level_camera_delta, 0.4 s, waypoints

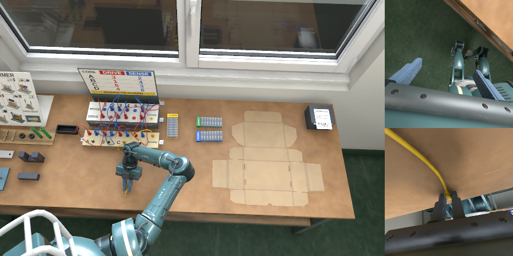R -292 1421 389, -17 74 -65, 97 0 -25, 13. L -712 1080 108, 0 100 0, 94 0 34, 110. Base. Camera 2196, 1 89 45, 100 -1 0

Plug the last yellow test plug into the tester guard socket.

R501483506510499498487 L500500500 B500500500
